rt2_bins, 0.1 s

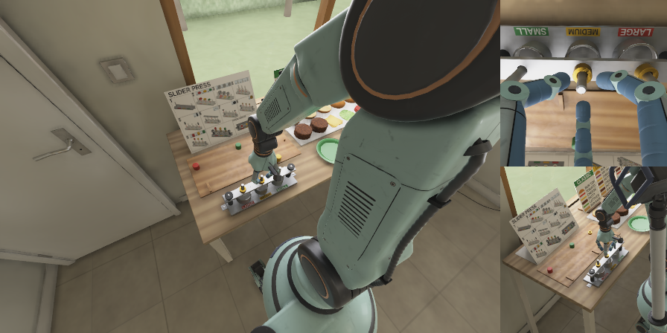R 312 -37 122, 1 -2 -100, 53 85 -1, 33, tips 0 -25 147, 21 12 147, -22 12 147. Base. Head -30 55. Camera 34 174 670, 50 -29 -82, -50 -87 0

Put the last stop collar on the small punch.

0 134 123 137 128 128 128 196 128 128 128 128 128 128 128 128 128 128 128 128 128 128
